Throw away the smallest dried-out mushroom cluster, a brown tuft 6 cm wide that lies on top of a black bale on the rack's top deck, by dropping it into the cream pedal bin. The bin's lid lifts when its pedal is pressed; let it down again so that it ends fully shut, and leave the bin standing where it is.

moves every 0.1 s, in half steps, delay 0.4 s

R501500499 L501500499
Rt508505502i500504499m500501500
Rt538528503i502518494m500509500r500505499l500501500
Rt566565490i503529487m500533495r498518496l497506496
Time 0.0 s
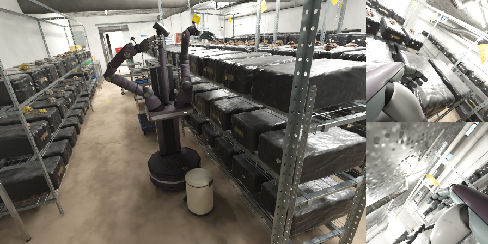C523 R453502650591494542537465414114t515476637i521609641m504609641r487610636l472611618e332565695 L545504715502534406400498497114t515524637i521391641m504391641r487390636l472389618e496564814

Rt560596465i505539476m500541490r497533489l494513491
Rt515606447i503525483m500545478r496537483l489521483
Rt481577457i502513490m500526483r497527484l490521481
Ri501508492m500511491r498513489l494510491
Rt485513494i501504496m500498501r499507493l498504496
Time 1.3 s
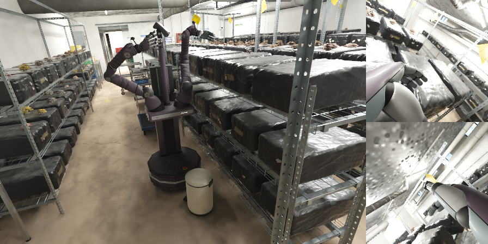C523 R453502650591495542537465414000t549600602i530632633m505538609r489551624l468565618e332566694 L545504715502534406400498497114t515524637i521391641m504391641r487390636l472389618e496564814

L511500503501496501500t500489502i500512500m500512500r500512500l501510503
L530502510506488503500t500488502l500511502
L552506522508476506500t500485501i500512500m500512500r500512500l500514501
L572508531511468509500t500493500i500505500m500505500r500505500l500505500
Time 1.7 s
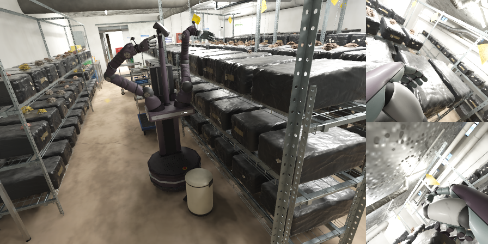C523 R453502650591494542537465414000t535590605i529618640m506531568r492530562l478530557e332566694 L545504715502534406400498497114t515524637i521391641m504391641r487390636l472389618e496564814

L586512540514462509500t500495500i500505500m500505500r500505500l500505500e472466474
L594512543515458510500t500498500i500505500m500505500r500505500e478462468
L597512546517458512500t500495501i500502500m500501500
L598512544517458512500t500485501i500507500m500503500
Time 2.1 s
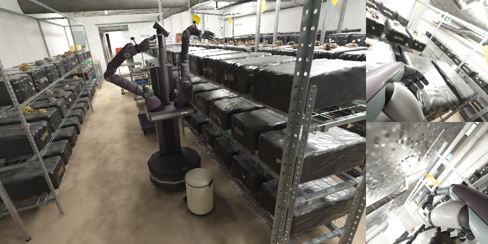C523 R453502650591494542537465414000t535589606i529617640m505532568r492530561l479531556e332566694 L549504717507536407400496491093t515511640i521403641m504403641r488403636l472402621e494562812

L600514546517458512500t500501500i500501500m500502500
L601516547517458512500t500505499m500502500
L601516550517458512500i500498500e504452449
L601516550517458512500e514452448
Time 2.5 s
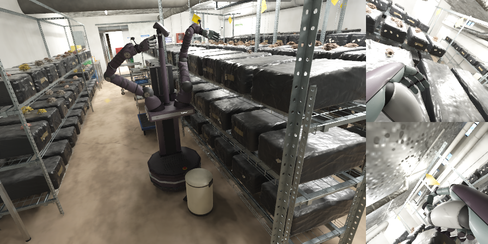C523 R453502650591494542537465414000t535589606i529617640m505532568r492530561l479531556e332566694 L567507726527546416407492465080t515504640i521409641m504408641r488409636l472407621e490554806

L602518551518458513500e521452444
L604520553518458513500e525450440
L605520554518458513500e531452437
L605522554518458510500e539456434
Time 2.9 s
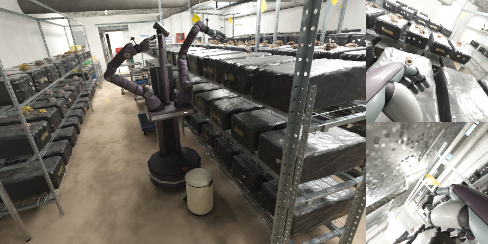C523 R453502650591494541537465414000t535589606i529617640m505532568r492530561l479531556e332566695 L585510735543556429418490443080t515505639i521411641m504410641r488409636l472407621e490546797

L605524557518458510500
L605526557518458510500
L606528558518458510500
L606532558520458509500
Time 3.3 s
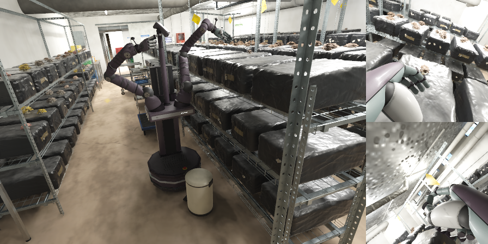C523 R453502650591494541537465414000t535589606i529617640m505532568r492530561l479531556e332565695 L600513744552565445433491426080t515506639i521411641m504410641r488409636l472407621e493540790

L605538560520458509500
L605542560521458507500
L592538553518462505500
L574532542515470505500
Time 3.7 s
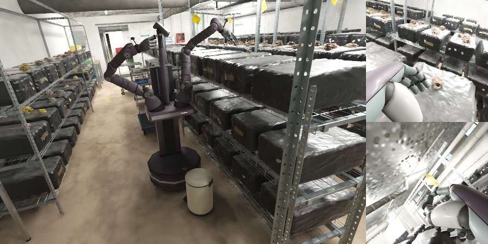C523 R453502649591494541537465414000t535589606i529617640m505532568r492530561l479531556e332566695 L621519756558575468456496410080t515506639i521411641m504410641r488409636l472407621e505532774

L548520529510480502500
hold
hold
L499500501
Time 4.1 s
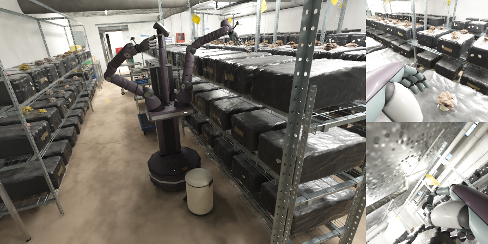C523 R454502649591495541537465414000t535589606i529617640m505532568r492530561l479531556e332566695 L638526767559580491478505403080t515506639i521411641m504410641r488409636l472407621e518530761

hold
hold
L510516499
L523532498
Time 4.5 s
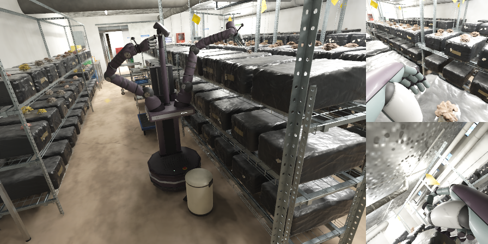C523 R454502649591495542537465414000t535589606i529617640m505532568r492530561l479531556e332566694 L642528771559581497484508402080t515506639i521411641m504410641r488409636l472407621e521530758

L537552495
L543562495501500501500
L543560495
L538556496
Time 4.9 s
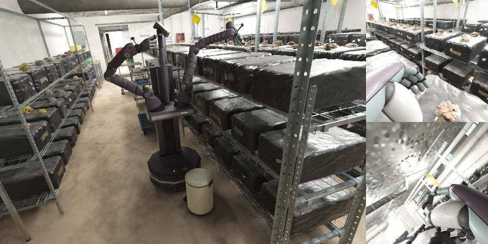C523 R453502649591495542537465414000t535589606i529617640m505532568r492530561l479531556e332566694 L642528770559581497484508402080t515506639i521411641m504410641r488409636l472407621e521530758

L531544498
L524536499
L518526499
L513520499
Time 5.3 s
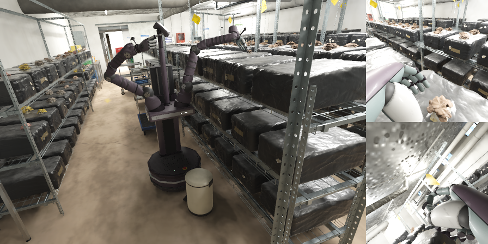C523 R454502649591495542537465414000t535589606i529617640m505532568r492530561l479531556e332566694 L650539770559581498484509402080t515506639i521411641m504410641r488409636l472407621e525530756

L511518497
hold
L507514499497500500500r498501502
Lr497501502
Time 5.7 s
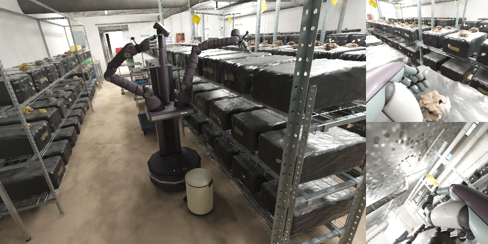C523 R453502649591494542537465414000t535589606i529617640m505532568r492530561l479531556e332566694 L654544770559581498484509402080t515506639i521411641m504410641r489410635l472407621e527531754

hold
Lt499500500r496501502
L504510499t499498501i500501500r498505501l500504500
L503502497t499493501i500503500m500502500
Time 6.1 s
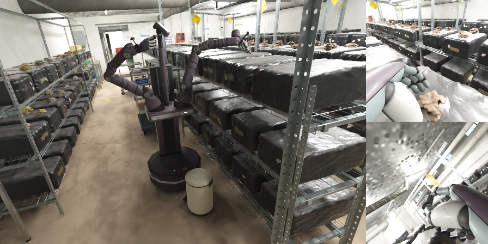C523 R453502649591494542537465414000t535589606i529617640m505532568r492530561l479531556e332566694 L654544770559581499485510402080t516506639i521411641m504410641r489409635l472407621e527531754

L503498497t500489501i500505500m500503500r499506501l500505500
Lt500489501i500505500r499506501
L501498496t500492500i500505500m500504500r499507500l500504500
L500496497t500494499i500505499m500504499r499507500l500504500
L499486499t500495499i500504499m500504499r499507500l500504500
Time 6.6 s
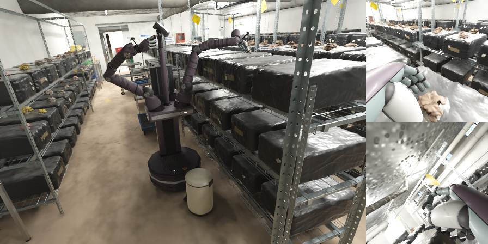C523 R453502649591494542537465414000t535589606i529617640m505532568r492530561l479531556e332566694 L654544770559581500485511402075t515502640i521413641m504411641r489410635l472411621e527531754

L497474500t500495500i500504500m500504500r499506500l500504500
L490458498t500496500i500504500m500504500r500504500l500504500
L482444495t500495499i500504500m500504500r500503500l500504500
L473438492t500496499i500504500m500504500r500504500l500504500
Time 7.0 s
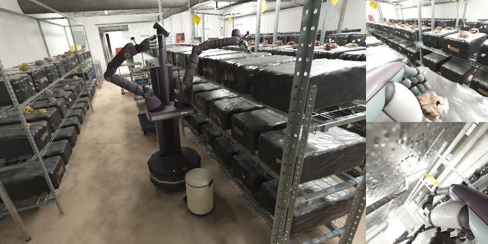C523 R453502649591495542537465414000t535589606i529617640m505532568r492530561l479531556e332566694 L655544769559581499485510402060t516492640i521418640m504416640r488416636l472415621e527531753

L476450493t500497499i500504500m500504500r500504500l500504500
L485472495t499503501i500504501m500504501r500505500l500505500
L493490498t499503501i500504501m500504501r500505500l500505500
Lt499502500i500504500m500505500r500505500l500505500
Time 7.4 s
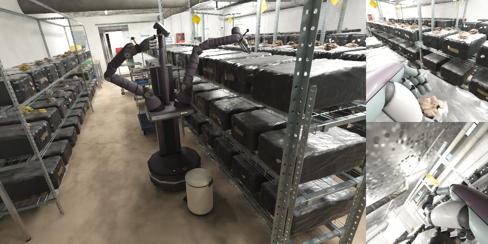C523 R454502649591495542537465414000t535589606i529617640m505532568r492530561l479531556e332566694 L653537769559581498485509402048t516486639i521424640m504421640r487423636l472421621e528531752

Lt500499500i500506500m500505500r500505500l500505500
Lt500497500i500505500m500505500r500505500l500505500
Lt500496500i500505500m500505500r500505500l500505500
Lt500495500i500505500m500505500r500505500l500505500
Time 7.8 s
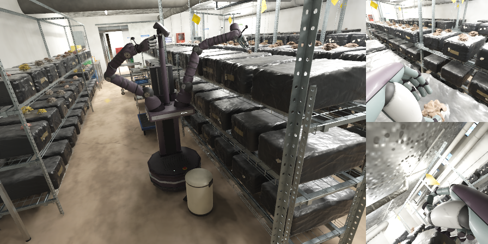C523 R453502649591495542537465414000t535589606i529617640m505532568r492530561l479531556e332566694 L651532768559581498485509402045t515487640i521429641m504426641r487428636l473426621e528531752

Lt500495500i500505500m500505500r500505500l500505500
Lt500495500i500505500m500505500r500505500l500505500
Lt500495500i500505500m500505500r500505500l500505500
Lt500495500i500505500m500505500r500505500l500505500
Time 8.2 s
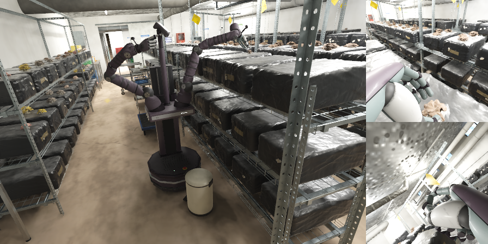C523 R454502649591495542537465414000t535589606i529617640m505532568r492530561l479531556e332566694 L651532768559581498485509402034t515484640i521436641m504433641r487436636l473433621e528531752

Lt500495500i500505500m500505500r500505500l500505500
Lt500495500i500505500m500505500r500505500l500505500
Lt500495500i500505500m500505500r500505500l500505500
Lt500495500i500506500m500505500r500505500l500505500
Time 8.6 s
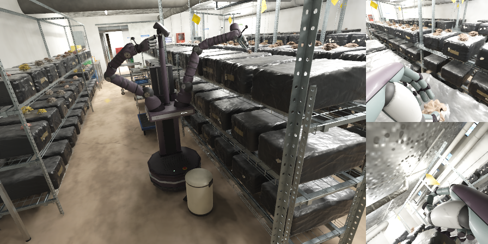C523 R454502649591495542537465414000t535589606i529617640m505532568r492530561l479531556e332566694 L651532768559581498485509402022t515478640i521442641m504440641r487442636l473440621e528531753

Lt500494500i500506500m500505500r500505500l500505500
Lt500494500m500505500r500504500l500504500
Lt500509500i500486500m500490500r500487500l500489500
Lt500523500i500478500m500482500r500478500l500473500
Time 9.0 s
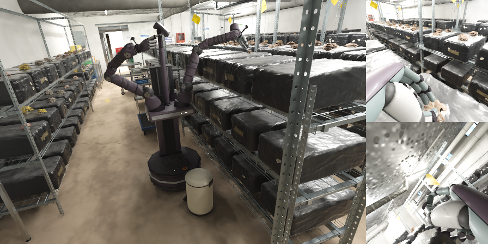C523 R454502649591495542537465414000t535589606i529617640m505532568r492530561l479531556e332566694 L651532768559581498485509402011t515473640i521448641m504445641r487448636l473446621e528531753

Lt500533500i500466500m500469500r499466500l500465500
Lt500528499i500475500r501476501l500472500
Li500481499m500482499r501485500l500483499
Lm500490499r501491499
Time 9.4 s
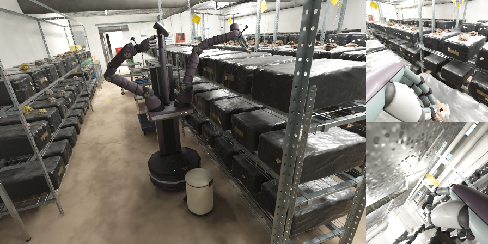C523 R454502649591495542537465414000t535589606i529617640m505532568r492530561l479531556e332566694 L651532768559581498485509402013t515472640i521445641m504444641r487445636l472443621e528531752

hold
Lm500497500
hold
hold
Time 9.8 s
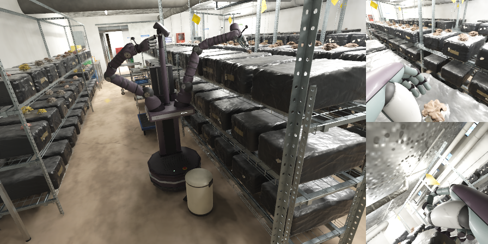C523 R454502649591495542537465414000t535589606i529617640m505532568r492530561l479531556e332566694 L651532768559581498485509402075t515505639i521413641m504415640r488415637l472409621e528531753

L500512503
L503528506
L507542507
L510546507
L513542504
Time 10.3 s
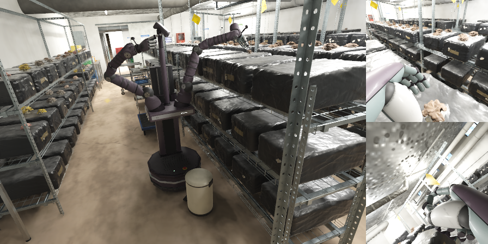C523 R454502649591495542537465414000t535589606i529617640m505532568r492530561l479531556e332566694 L651532768559581498485509402080t515505639i521411640m504410640r488410636l472407621e528531753

L514536503
L513528502
L510520499
L506512500
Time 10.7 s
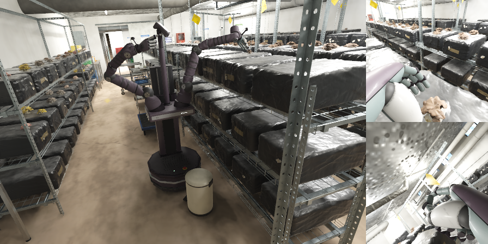C523 R453502649591495542537465414000t535589606i529617640m505532568r492530561l479531556e332566694 L652539769559581498485509402080t515505639i521411640m504410640r488410636l472407621e526531754

hold
hold
Lt500495500i500505500m500505500r499505501l500505500
hold
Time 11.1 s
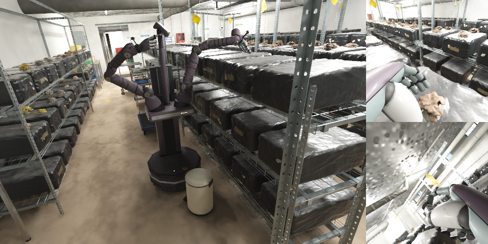C523 R454502649591495542537465414000t535589606i529617640m505532568r492530561l479531556e332566694 L654543769559581498485509402080t515505639i521411640m504410640r488410636l472407621e527531754

Lt500495500i500505500m500505500l500505500
Lt499496500i500505500m500505500r500505500l500505500
Lt499496500i500505500m500505500r500505500l500505500
Li500505500m500505500l500505500
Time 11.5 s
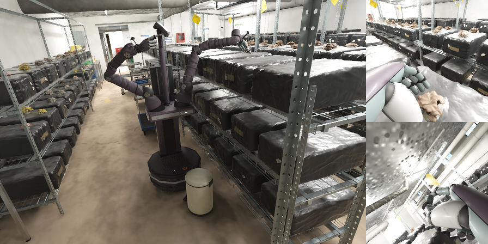C523 R453502649591495542537465414000t535589606i529617640m505532568r492530561l479531556e332566694 L654544769559581498485509402074t516503639i521414640m504413640r488412636l472410621e527531754

Lt500497500i500505500m500505500r499505500l500505500
Lt500497500i500505500m500505500r499505500l500505500
Lt500497500i500505500m500505500r499505500l500505500
Lt500497500i500505500m500505500r499505500l500505500
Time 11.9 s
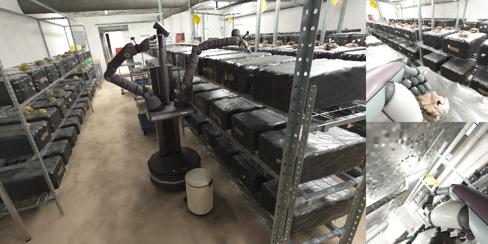C523 R453502649591495542537465414000t535589606i529617640m505532568r492530561l479531556e332566694 L654544769559581499485509402061t515497639i521421640m504420640r488415636l472417621e527531754

Lt500502500i500505500m500501500l500505500
Lt500498500i500501500r500512500l500504500
Lt500493500i500502499m500501499r500511500
Lt501488500i500504499m500502499r499507500
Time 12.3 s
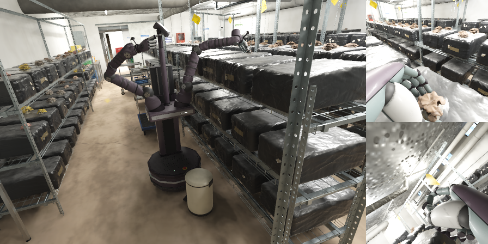C523 R453502649591495542537465414000t535589606i529617640m505532568r492530561l479531556e332566694 L654544769559581499485510402053t515494639i521426641m504426641r488419636l472424621e527531754

Lr499501501
L500504497497500500500t500489499i499507499m500505499r499502501l500502500
Lt500489499i499508499m500506499r499503501l500503500
Lr499504501
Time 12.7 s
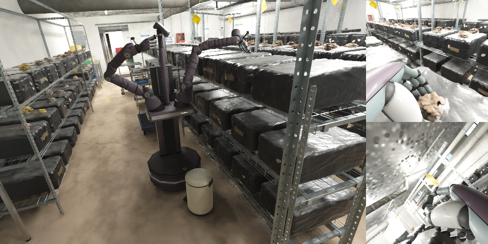C523 R453502649591495542537465414000t535589606i529617640m505532568r492530561l479531556e332566694 L654544769559581499485510402052t515493640i521427640m504426640r488427636l472428621e527531754

hold
hold
L500500497
L500492497
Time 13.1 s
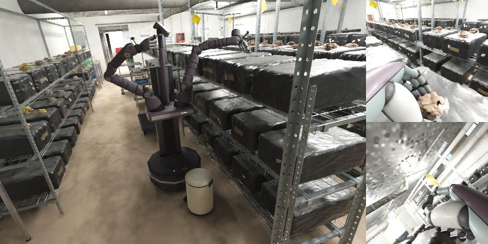C523 R453502649591495542537465414000t535589606i529617640m505532568r492530561l479531556e332566694 L654543769559581499485510402049t515491640i521428641m504427640r488427636l472430621e527531754

L500480497
L494466497
L486450497m500504499r500503499
L476442495
L470444492
L469452491
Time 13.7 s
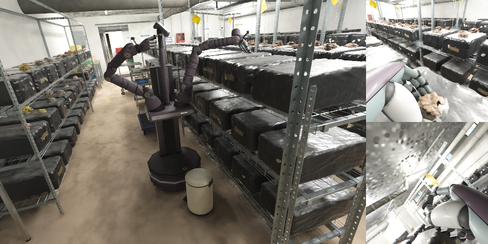C523 R454502649591495542537465414000t535589606i529617640m505532568r492530561l479531556e332566695 L654542769559581498484509402048t514491640i521428641m504427640r487430637l472431621e528531753

L477468494
hold
hold
hold
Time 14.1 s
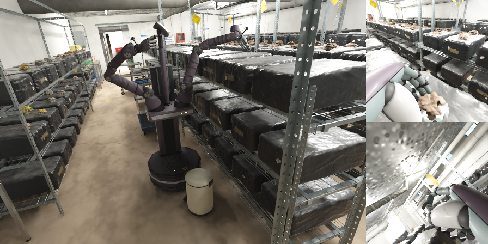C523 R454502649591495542537465414000t535589606i529617640m505532568r492530561l479531556e332566694 L651533768559581498485508402048t515491640i521428641m504427640r487433636l472431621e527531753

L499500501
hold
R503508500500500503500 L496498493499502501500
R511524497501502510500 L491496476497504503500
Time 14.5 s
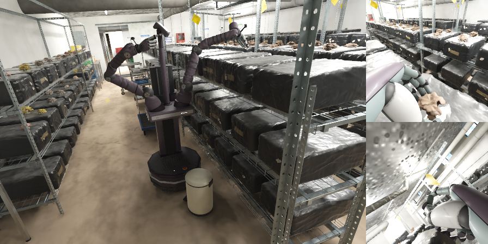C523 R454502649591495542537465414000t535589606i529617640m505532568r492530561l479531556e332566694 L649530767559581498485508402048t515491640i521428641m504427640r487433636l472431621e527531753

R526550495501506518500 L481492449494508503500
R540578489502508528500 L472488422491510506500
R548600487504510535500 L464484405490514507500
R550610483505510540500 L458482396490516510500
R550616483505510543500 L454482395488518511500
R548614484505508543500 L448484394487518510500
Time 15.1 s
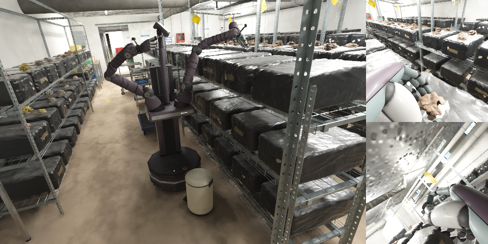C523 R456507649592500540538468413000t535589606i529617640m505532568r492530561l479531556e333563697 L647529762558581494482506402048t515491640i521428641m504427640r487433636l472431621e526530754

R548616484505506543500e539454515 L445486394487518510500
R548618484506504544500e544454505 L442486397489518508500
R546618484505504543500 L440486397490520510500
R544620485508502543500 L438488398491520508500
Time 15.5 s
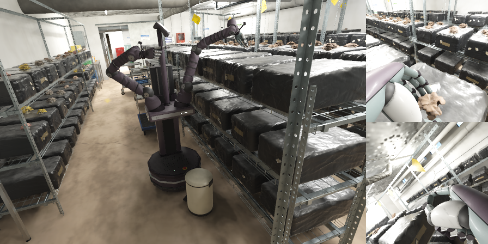C523 R465527646591520535539479410000t535589606i529617640m505532568r492530561l479531556e338556704 L640527744553584484473499404048t515491640i521428641m504427640r487433636l472431621e526530753

R541620485508502540500 L434490400491520508500
R538622485508500540500 L431492400491520508500
R534622484508500540500 L428494403491522508500
R530622485508500540500 L424496404491522508500
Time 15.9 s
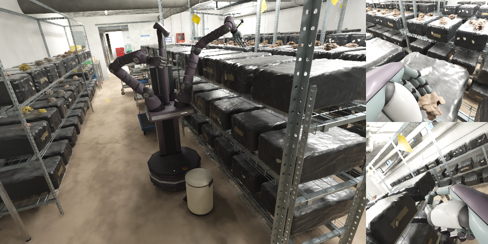C523 R473548643584542534540492409000t535589606i529617640m505532568r492530561l479531556e346548704 L630525726546585474463491408048t515491640i521428641m504427640r487433636l472431621e525530752

R527626488508498540500 L420498405491522508500
R523628489508498537500 L415500407493522507500
R519628493509496536500 L413504407493522507500
R513626493511496534500 L410506406493522507500
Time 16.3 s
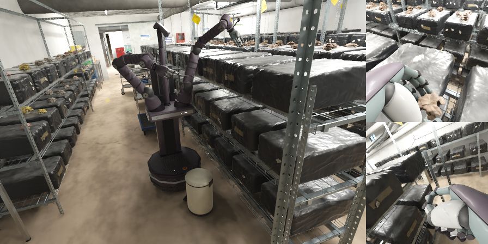C523 R478567641574556536541504409000t535589606i529617640m505532568r492530561l479531556e354541703 L620524710540585466454486412048t515491640i521428641m504427640r487433636l472431621e524530752

R507626496509496533500 L407508409493522507500
R501624496508496531500 L404512412494522506500
R494624500508496528500 L402518416496522504500
R489622503508496528500 L401522420496522504500
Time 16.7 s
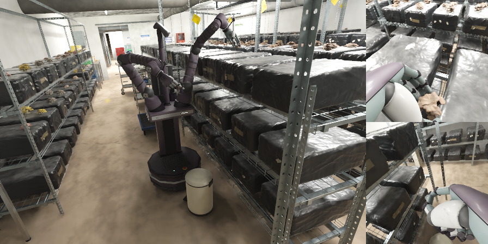C523 R482590639560570540540518410000t535589606i529617640m505532568r492530561l479531556e368534699 L606524693532585457444480419048t515491640i521428641m504427640r487433636l472431621e523529752

R484622504509496527500e597486473 L398528423497522506500
R481620507509496524500e598492469 L398532426497520506500
R479618507510496521500 L398540429500518506500
R474618508511496520500 L399546433500518506500
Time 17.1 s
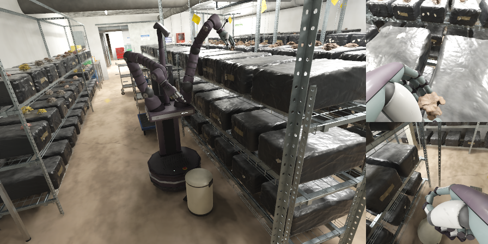C523 R482614639543578546537531413000t535589606i529617640m505532568r492530561l479531556e387528694 L588527675522584450434475429048t515491640i521428641m504427640r487433636l472431621e522529753

R473618509512494519500 L399554436503518506500
R472620511512494516500 L401560440503516506500
R469622511514494514500 L402566442503516506500
R464624512514496514500 L406574446503514506500
